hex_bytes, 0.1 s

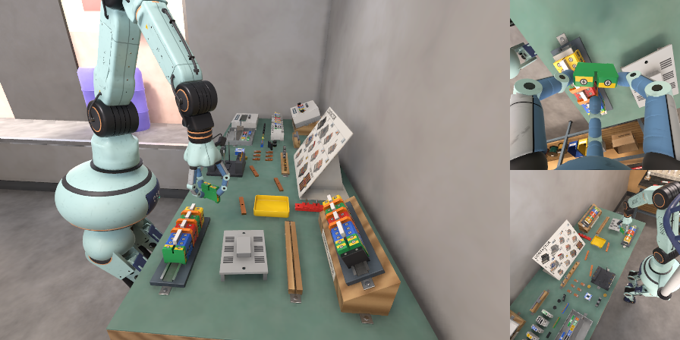R -131 355 598, 1 100 3, 53 2 -85, 47, tips 0 -37 146, 30 22 146, -18 11 143. Base. Camera 1328, 1 44 90, 100 -1 0

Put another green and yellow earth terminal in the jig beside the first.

6FD8A27FC7F480373ABC98007F28008098168037ED806803800800800
